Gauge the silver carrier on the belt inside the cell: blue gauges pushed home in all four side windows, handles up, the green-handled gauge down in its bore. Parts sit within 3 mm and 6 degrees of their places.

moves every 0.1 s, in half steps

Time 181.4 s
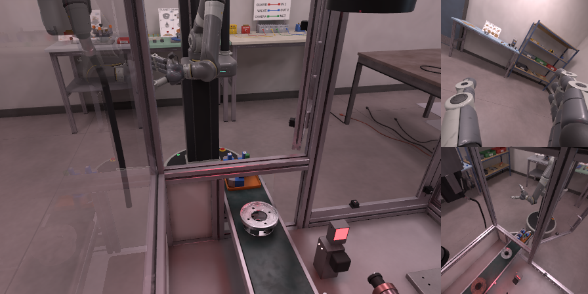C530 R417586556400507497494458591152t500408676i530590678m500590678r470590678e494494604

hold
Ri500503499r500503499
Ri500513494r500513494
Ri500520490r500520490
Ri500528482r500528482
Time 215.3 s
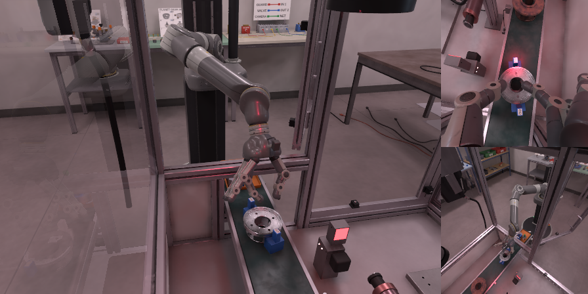C530 R531634421512585449404497473030t500472676i530623658m500525678r470619662e460547523

R469438615519516503500r500506494e457408542
R471440616519516503500r500503497e463412547
R471452622517516501500r500504496e468416551
R472466625517516501500r500503497e474422554
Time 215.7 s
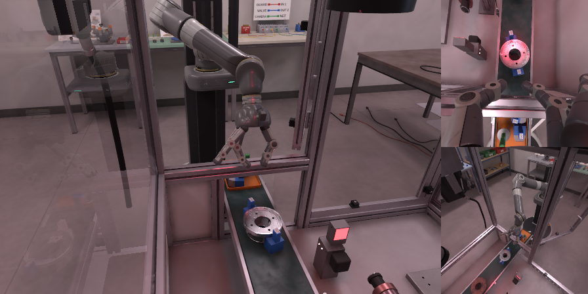C530 R524622447505590458401499485030t500472676i530624657m500526678r470620661e451526534

R469484622519516503500r500503497e479434550
R471504613517514501500r500503497e483450543
R477540593516514500500r500503497e489478519
R482570568516514500500r500506494e498506496
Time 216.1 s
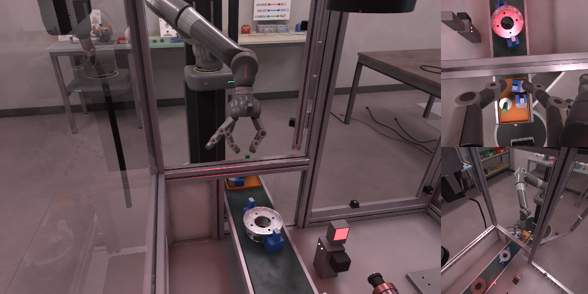C530 R518627470501594467400500497030t500472676i530624657m500526678r470618663e446515543

R491586542513510500500e502528478
R495584525510508501500e506538471
R497564513e505534475
R499540504
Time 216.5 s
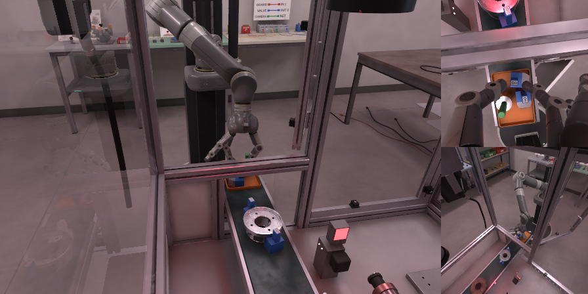C530 R517643475499596472400499501030t500472676i530624657m500526678r470619662e447522538

R500518503
hold
R500500500
hold
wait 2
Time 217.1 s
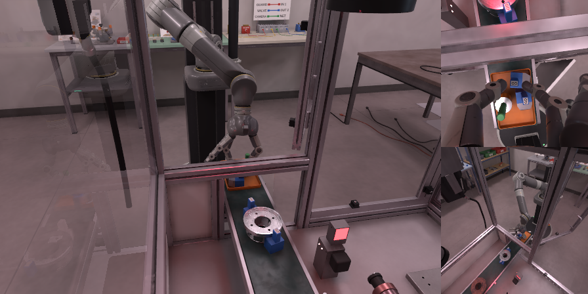C530 R517644475499596472400499501030t500472676i530624657m500526678r470619662e448523537

R500516500
R502532501501500498500t500504500m500496500
R502532501t500508500m500492500
R499522502t500508498i500498502m500489497r500504496
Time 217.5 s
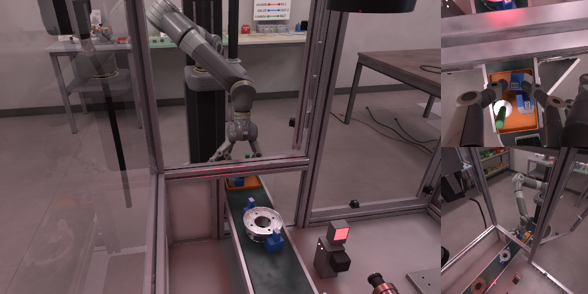C530 R517650475500596473400500501022t500476676i530624657m500521678r470619662e448526535

R500512500t500503500i500501500m500497500r500506495
Rt500502500m500501500
Rt500510496i500497502m500484494r500504496
Rt500521491i500494505m500467484r500498502
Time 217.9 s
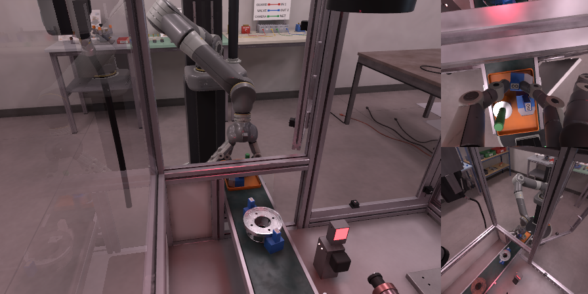C530 R517651475500596473400500501016t500479675i530621660m500519677r470623659e448527535

Rt500528486i500492507m500457475r500492506
Ri500493505m500459476r500492506
Ri500494504r500492506
Ri500495504m500459476r500492505
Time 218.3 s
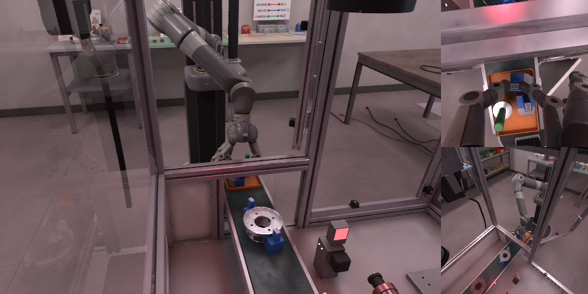C530 R517651475500596473400500501014t500481675i530611668m500518677r470614666e448527535

Ri500492505r500492505
Rr500492505
R500496500i500495503r500492505
R500478500i500496502r500492505
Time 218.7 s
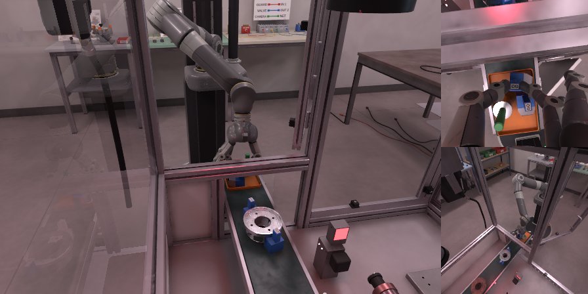C530 R517650475500596473400500501014t500481674i530605672m500518677r470604672e448527535

R499454502i500496502r500492504e493474518
R499428502i500496502r500493503e490460528
R500406500i500496502r500495502e493450536
R500390500i500496502r500496502e495442543
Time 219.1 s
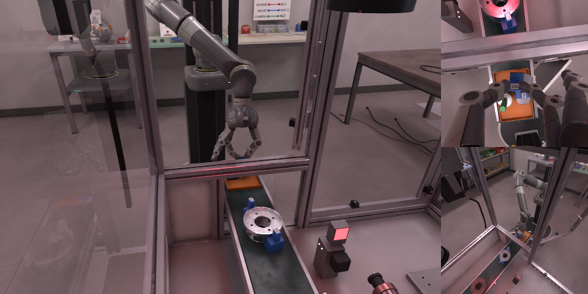C530 R517633475500596472400500501014t500481674i530600674m500518677r470596675e447519541

R503380497e497444544
R510380488500496500500e499456536
R519390474501490498500i500498501
R531416456501486498500
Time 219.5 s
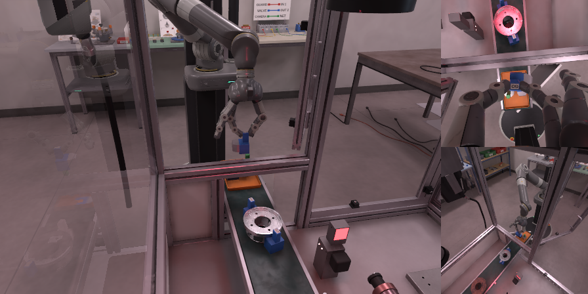C530 R520609471502596472400501497014t500481674i530598675m500518677r470594676e446509548

R544444438500484497500
R558476421501482496500
R566496409500482497500
R568518406500482497500e557578428
